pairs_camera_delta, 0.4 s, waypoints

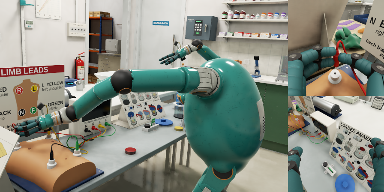R 128 -212 1664, -88 47 -4, -16 -22 96, 126, tips 0 -75 146, 12 74 147, -12 74 147. L -513 137 1055, -90 26 -35, -40 -21 89, 4, tips 0 12 130, 12 -8 130, -12 -10 132. Base. Camera 558, 6 -98 -21

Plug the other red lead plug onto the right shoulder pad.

R: position x=+0 y=+0 z=+1 rotation rx=-0.2 ry=-0.5 rz=+0.2 | L: position x=+3 y=+12 z=+5 rotation rx=-1.4 ry=+0.1 rz=+0.9 grip=-4 thumb thumb_x=+0 thumb_y=-12 thumb_z=-8 index index_x=+0 index_y=+8 index_z=-5 middle middle_x=+0 middle_y=+12 middle_z=-7 | base forward=+0 left=+0 turn_left=+0.0
